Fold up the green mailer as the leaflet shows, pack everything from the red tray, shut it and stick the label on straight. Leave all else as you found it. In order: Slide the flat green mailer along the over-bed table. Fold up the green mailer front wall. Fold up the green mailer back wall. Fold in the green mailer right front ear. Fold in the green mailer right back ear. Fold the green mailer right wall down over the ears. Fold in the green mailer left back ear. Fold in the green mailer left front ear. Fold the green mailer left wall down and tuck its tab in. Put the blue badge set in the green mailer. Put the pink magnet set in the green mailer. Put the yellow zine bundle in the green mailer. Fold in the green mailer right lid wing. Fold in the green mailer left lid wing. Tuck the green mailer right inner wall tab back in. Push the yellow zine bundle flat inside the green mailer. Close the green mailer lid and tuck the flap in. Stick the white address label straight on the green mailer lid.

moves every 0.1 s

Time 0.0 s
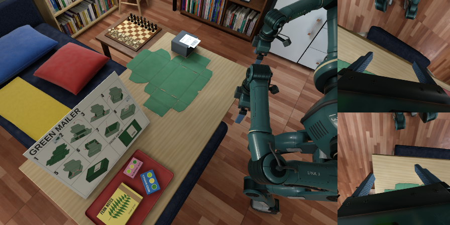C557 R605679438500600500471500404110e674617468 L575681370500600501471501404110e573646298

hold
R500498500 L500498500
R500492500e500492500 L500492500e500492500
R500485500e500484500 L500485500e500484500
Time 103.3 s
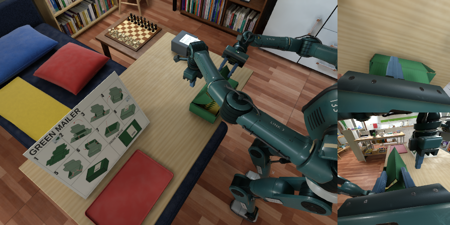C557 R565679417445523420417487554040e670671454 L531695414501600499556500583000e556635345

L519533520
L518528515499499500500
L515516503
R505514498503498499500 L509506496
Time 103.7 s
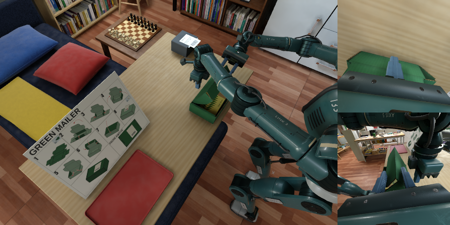C557 R565679417445523420417487554040e670671454 L539706419501600496554503584000e565642353

R507517497505497502500 L506502495
R509521495508496506500 L505500497
R512527493512495509500
R513532492514494510500
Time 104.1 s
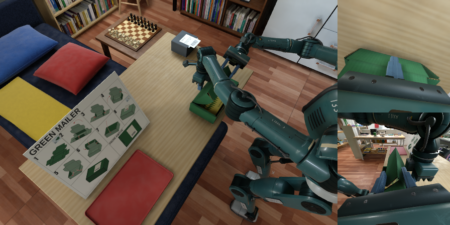C557 R567680416444521420418477552043e672673454 L541706418501600496554503584000e561641349

R512537493514493509500
R510539494512494505500
R508539495510496500500
R506539496
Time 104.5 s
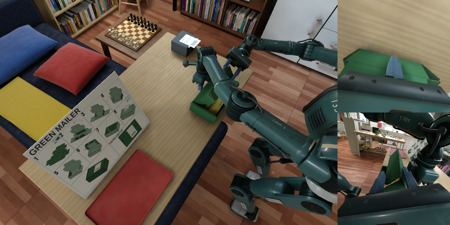C557 R569680414443517420422459547048e674675452 L541706417501600496554502584000e561641349

R498502502500500500500
hold
R499503501
L500499500
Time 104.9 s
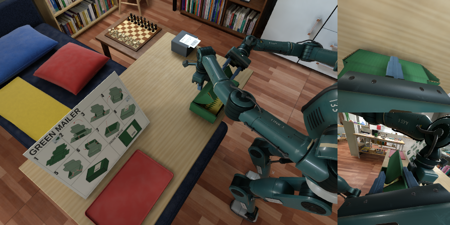C557 R568679415442515420422461549049e674676452 L541707418501600496554502584000e561641349

R501504500503499500500
hold
hold
hold
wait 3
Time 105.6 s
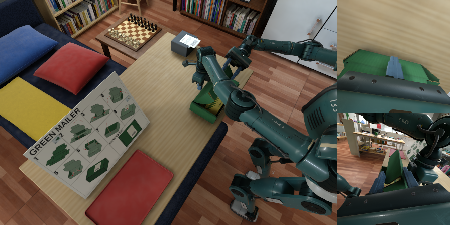C557 R569679415443516420422460548049e674675452 L540707418501600496554502584000e561641349

hold
hold
hold
hold
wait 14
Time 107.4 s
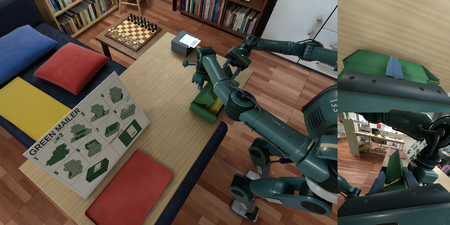C557 R569679415443516420422460548049e674675452 L540707418501600496554502584000e561641349

hold
hold
hold
hold
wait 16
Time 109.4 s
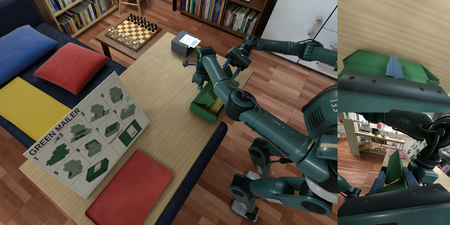C557 R569679415443516420422460548049e674675452 L540707418501600496554502584000e561641349

hold
hold
hold
hold
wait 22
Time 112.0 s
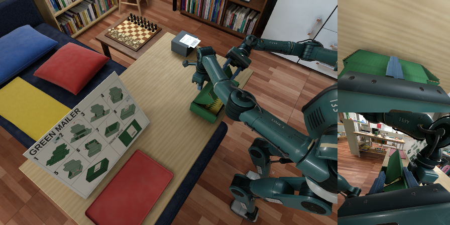C557 R569680415443517420422460548049e674675452 L541707418501600496554502584000e561641349

hold
hold
hold
hold
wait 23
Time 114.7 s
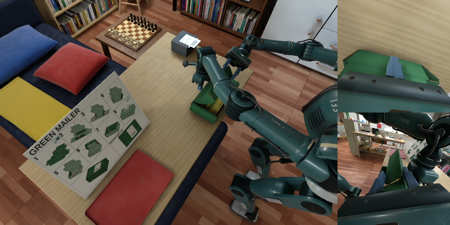C557 R569680415443517420422460548049e674675452 L541707418501600496554502584000e561641349

hold
hold
hold
hold
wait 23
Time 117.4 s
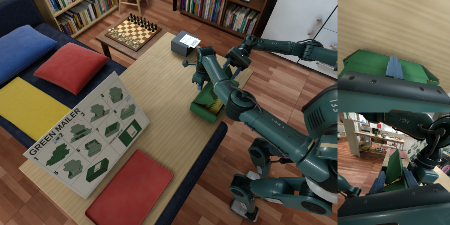C557 R569680415443517420421460548049e674675452 L541707418501600496554502584000e561641349

hold
hold
hold
hold
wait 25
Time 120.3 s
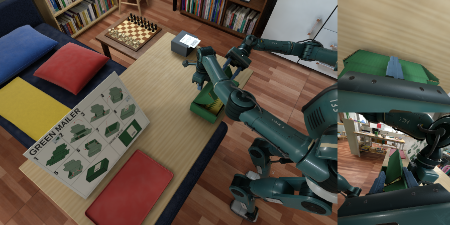C557 R569680415443517420421460548048e674675452 L541707418501600496554502584000e561641349

hold
hold
hold
hold
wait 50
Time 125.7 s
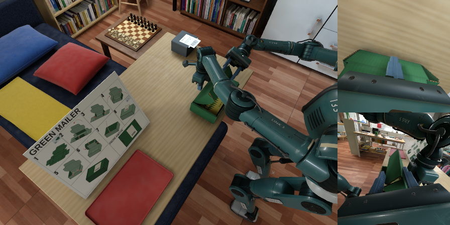C557 R569680415443517420421460547048e674675452 L541707418501600496554502584000e561641349

hold
hold
hold
hold
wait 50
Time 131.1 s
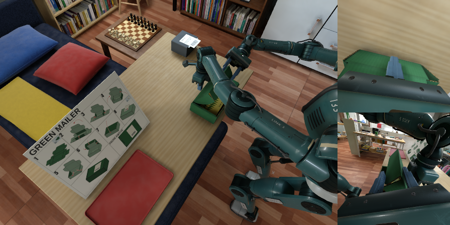C557 R569680415443517420421460547048e674675452 L541707418501600496554502584000e561641349

hold
hold
hold
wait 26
R499502500501500501510 L492488503509509503540
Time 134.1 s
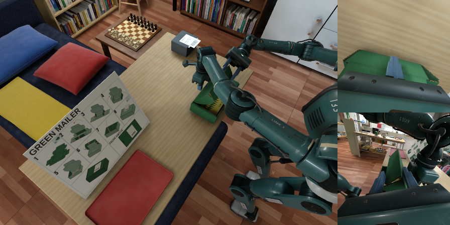C557 R569680415443517420421460547049e674675452 L540706418501600498556502583000e561641349

L485476506518519506540
R500502500 L481470501522524508540
L480471496524526509536
R500501500501500500490 L478474488526527509500
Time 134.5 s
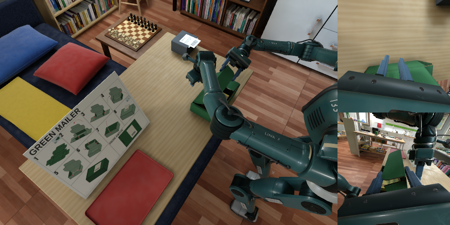C557 R569680415443517420422459547059e674676452 L532694418493594533582487555032e545635329

R500501500 L477478480526527508500
L477481474526528508500
L478482472526528509500
R499501501498500496500 L482486470525527509500
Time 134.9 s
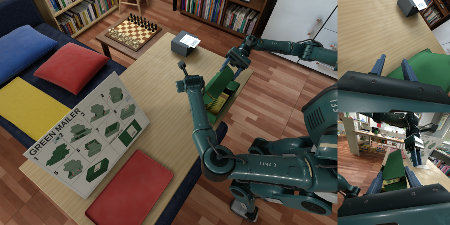C557 R568680415443517420422459547058e674675452 L523686408501577564598486516045e536641300

R496500503495501490500 L488490469524526508500e505538448
R494500505493503484500 L494494466525526508500e513552456
R492501506491504479500 L499499462526527509500e520558465
R491502507490505476500 L503503459526528509500e521548474
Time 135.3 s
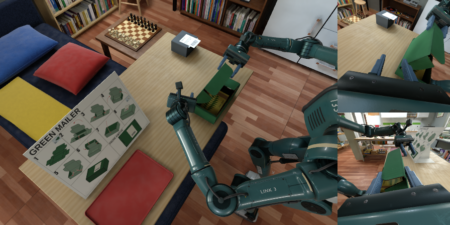C557 R566678417444520420417482553060e671672454 L520683390524547585595505470045e541660280

R491504507490506475500 L504504459526528509500e518534484
R492505506490505476500 L512503471523524508500e513525495
R493506504491504478500 L525504490517518505500
R495507502494503482500 L527505503510512502500
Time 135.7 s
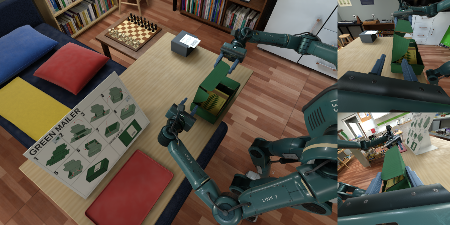C557 R562676420445524420419510558063e667668455 L527684381547526584580527447045e547672275

R498508500497502489500 L515503504
hold
hold
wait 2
L500501501
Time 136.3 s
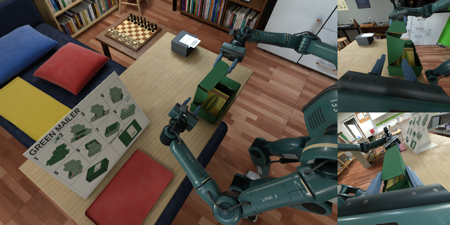C557 R562676420445525420420513559062e666667456 L529684381549525584579528445045e548674276

L499501502
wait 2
L500501500
hold
L499500501499501499500
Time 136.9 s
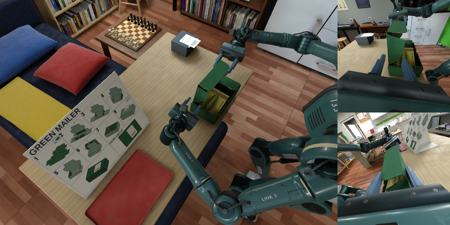C557 R562676420445525420420513559062e666667456 L529685382549525583579528445045e548674277

L496500509492502490500
L495500518487503482497
L501502522490503487500
L510505520496501496503
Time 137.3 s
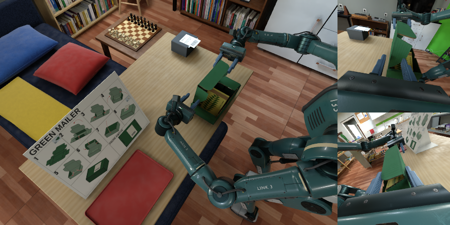C557 R562676420445525420420513559062e666667456 L529685388557526578580507440042e545672287

L513503516
R501509499499500494500 L512500514
L511496513
L510495514500500500488
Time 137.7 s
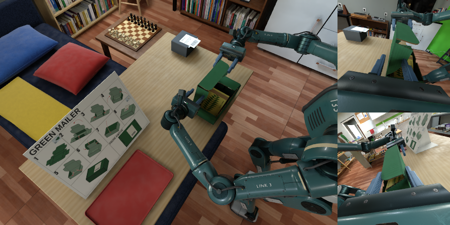C557 R562676420445525420420513559062e666667456 L534685394557526578580506440045e546673290

L510494518
L510493521500500500478
L509493520
R502509498 L508493518500499500491
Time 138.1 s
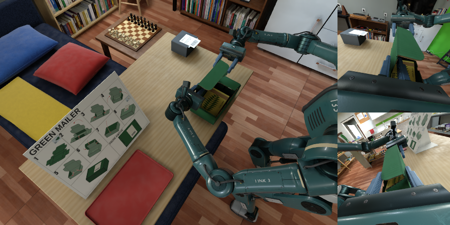C557 R562676420445525420420513559062e666667456 L539682403557526578580506440016e546672295

L508495514
L507497511500500500484
L503499506
L499500505
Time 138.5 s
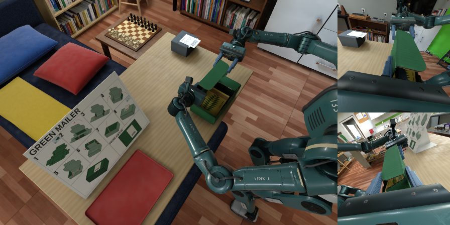C557 R562676420444525421421513560062e666667456 L541681406557526578579506440010e546672298

hold
hold
hold
R502509497499498495516
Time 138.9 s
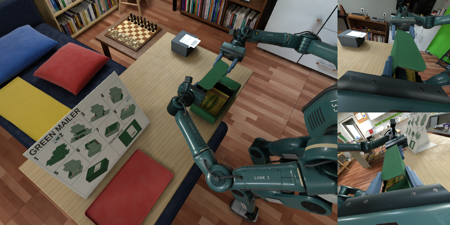C557 R562676421444525421421513560062e667667456 L541681406558526577579506439010e545672299

hold
hold
hold
R505498505
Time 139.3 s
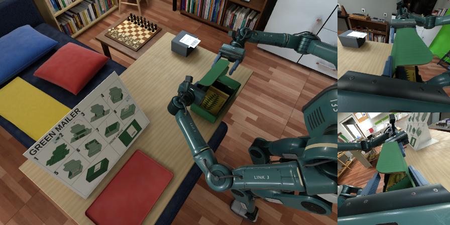C557 R562678420446527420421517559078e666667456 L541681407557526578579506440010e546672299

R513494516
R522490527
R529488533
R529492528507498502464 L498500500500498499500
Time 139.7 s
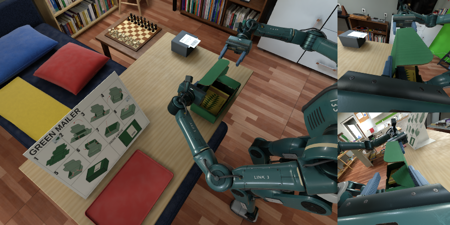C557 R572674432446528420421516559078e673664458 L541681407556526578580506440010e546672299

R524501514521494507500 L498499500499498498500
R520507503531490510500 L497499501499498498500
R519509501534490511500 L495499502499498498500
R517509501534490511500 L495500503499498498500
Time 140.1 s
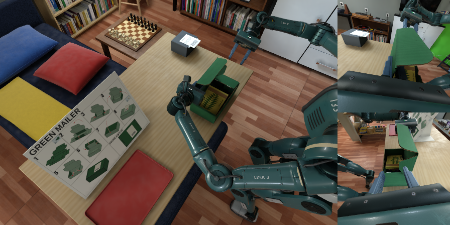C557 R580676434450550429414484549050e681658460 L539681408555526579582503442010e545672299

R515510501534490511500 L496500503498498497500
R511512500534490510500e514486503 L496500501498498497500
R508514500534490510500 L497500500
R504515499534490511500 L498500500500499500500
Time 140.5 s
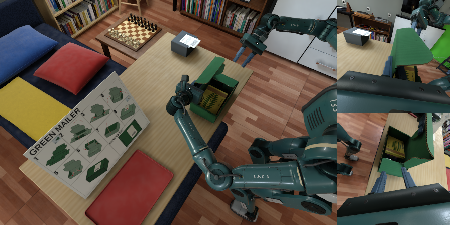C557 R586682434449575458415449513042e687653461 L538681408554526580583500444010e545671300

R500517499534489511500 L499500500500499500500
R497518499534490510500
R495519498534490510500
R494519498534490511500
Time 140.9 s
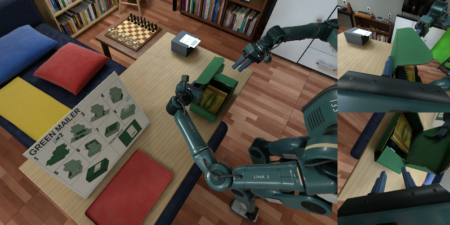C557 R584690433440579489426440470042e689653461 L537681408553526580583500445010e545671299

R494520499534490511500
R493519499534490511500
R493519499534490511500
R495514498526493509500
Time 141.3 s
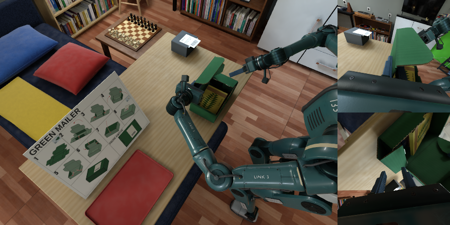C557 R582697432429569513441451436042e687659460 L537681408553526580583500445010e545671299

R498506499513497505500
hold
R500500501
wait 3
R500501501 L501499500
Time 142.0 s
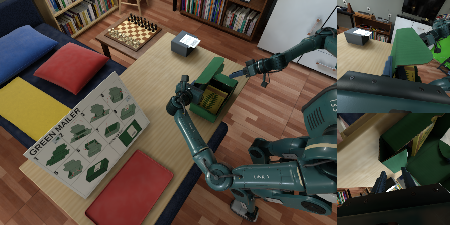C557 R581699431425564518445456429042e687661459 L538681408553526580583500445010e545671299

hold
R500500501
hold
hold
R489506506496494501503
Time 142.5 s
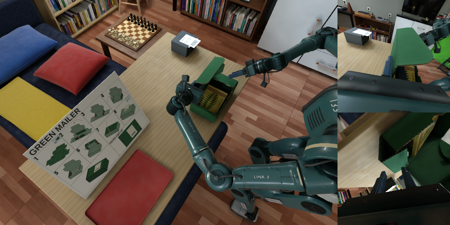C557 R581699432425564518445456429042e687661459 L538680408553526580583500445010e545671299

R480511512493489502500
R483509509495492501500
R490505500499497500500
R492503490505500498500
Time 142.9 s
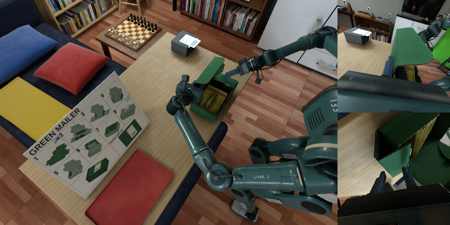C557 R574703434424564507452452426045e686661459 L538680408553526580583500445010e545671299

R490501486511501496500
R490501487513502495497
R492503490513502495500
R493504494512501495500
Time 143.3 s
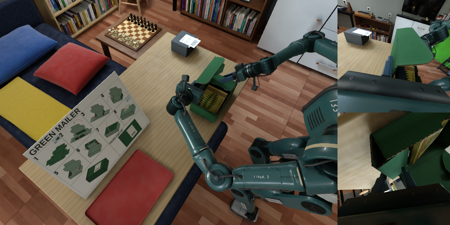C557 R571704429428567520448468421042e674665457 L538680408553526580583500445010e545671299

R493505497510500495496
R493506499508500496500
R493507501507500496496
R492508503506500496500
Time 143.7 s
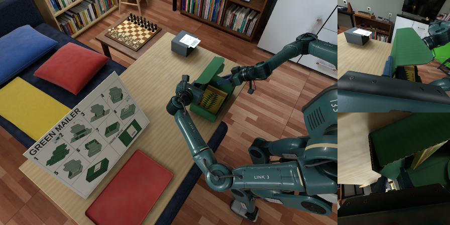C557 R567706429433568530447484417036e667667456 L538680408553527581584500445010e545671299

R491508503506500497494
R492509504506500497500
R492507505506500497489
R493505507505500497500
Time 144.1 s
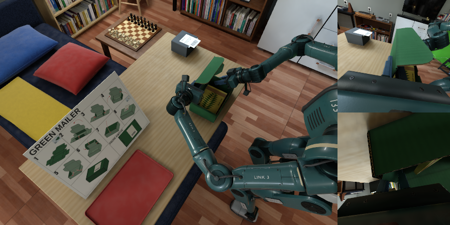C557 R565709431436568536446493416023e661668454 L537680408552527581584500445010e545671299

R494502508503500498490
R495499508503500498490
R496497507503500498500
R497497505502500499500
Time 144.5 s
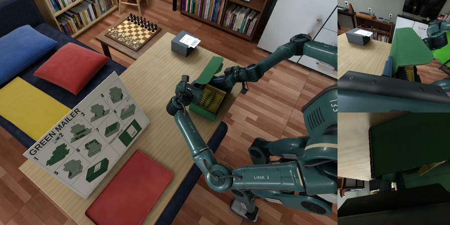C557 R563710434439569539446500416013e659667454 L537680408552526581584501446010e545671299

R497497503
hold
hold
R499499500500501500494
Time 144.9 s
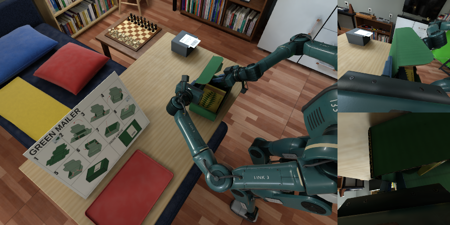C557 R562709434439569539446500416013e659667454 L537680408552526581584501446010e545671299

R499499500500501500494
R499498500501500501495
R499498501501501501495
R499498501500501500495
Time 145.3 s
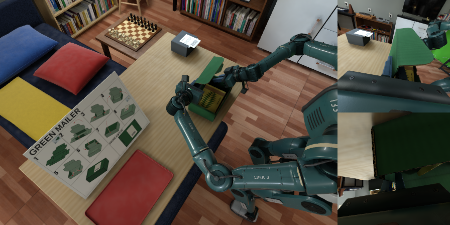C557 R563709434438568539447500415009e659667454 L537680408552526581584501446010e545671299

hold
R498498502
hold
hold
L503502499
